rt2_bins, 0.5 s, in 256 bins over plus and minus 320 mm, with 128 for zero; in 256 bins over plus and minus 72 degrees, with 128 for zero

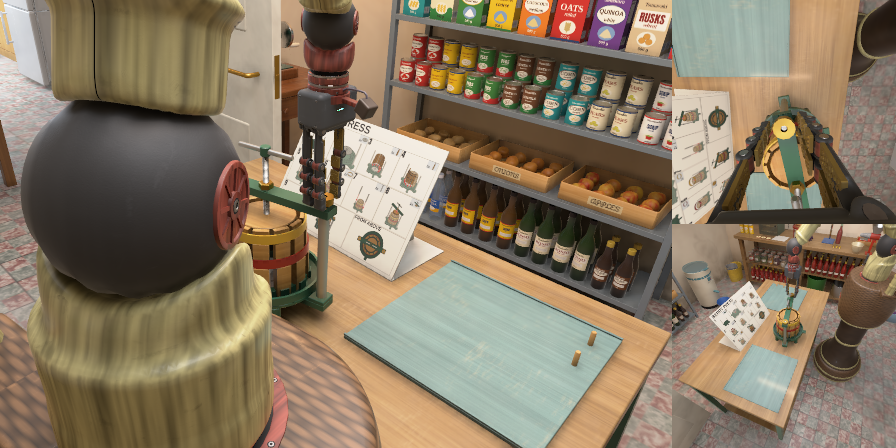R 544 234 271, 0 -1 -100, -100 7 0, 42. Base. Camera -144 -268 678, 72 50 -48, 59 -81 4

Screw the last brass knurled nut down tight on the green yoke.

0 129 128 128 128 129 233 175 128 128 128
